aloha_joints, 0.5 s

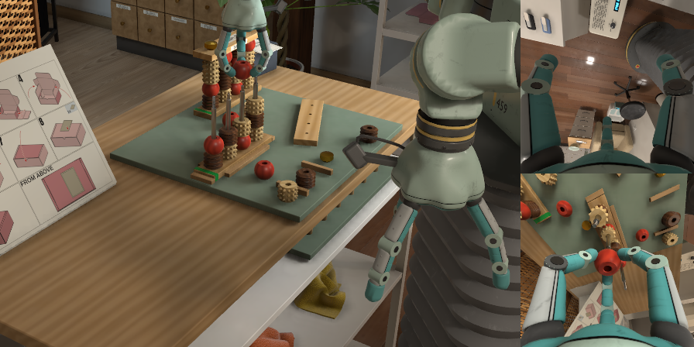R joints 101 74 -93 94 -127 118 76, 441 -491 210, 1 0 -100, 10 100 0, 33, tips 0 -24 146, 22 12 146, -22 13 146. L joints -22 126 28 115 -86 92 -81, 389 358 310, 0 0 -100, 0 -100 0, 142, tips 0 82 147, 71 -41 147, -71 -41 147. Torso joints 427. Base. Camera 731 1064 826, -19 -86 -48, -98 19 3
[-0.387, 2.207, 0.482, 2.000, -1.508, 1.611, -1.408, 1.00, 0.000, 0.082, 0.147, 0.071, -0.041, 0.147, -0.071, -0.041, 0.147, 1.756, 1.293, -1.628, 1.647, -2.212, 2.068, 1.328, 0.24, 0.000, -0.024, 0.146, 0.022, 0.012, 0.146, -0.022, 0.013, 0.146, 0.427, 0.000, 0.000, 0.000]

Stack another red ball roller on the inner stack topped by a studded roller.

[-0.386, 2.206, 0.482, 2.001, -1.508, 1.611, -1.408, 1.00, 0.000, 0.082, 0.147, 0.071, -0.041, 0.147, -0.071, -0.041, 0.147, 1.729, 1.301, -1.622, 1.667, -2.201, 2.039, 1.351, 0.13, 0.000, -0.011, 0.141, 0.006, 0.003, 0.138, -0.006, 0.004, 0.139, 0.427, 0.000, 0.000, 0.000]
